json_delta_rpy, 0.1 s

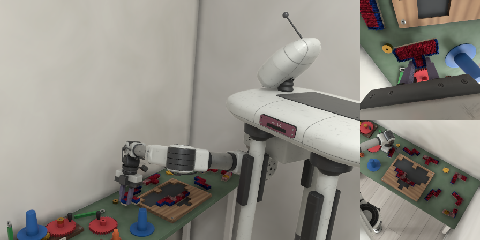R 571 420 60, -10 18 -98, -86 -51 0, 29. Base. Camera -638 884 814, 83 -48 -29, -49 -87 6

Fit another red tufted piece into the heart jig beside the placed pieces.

{"arm": {"position": {"x": -5.3, "y": -20.7, "z": 2.4}, "rotation": {"roll": 0.1, "pitch": -0.1, "yaw": 6.3}, "grip": 0.23}}
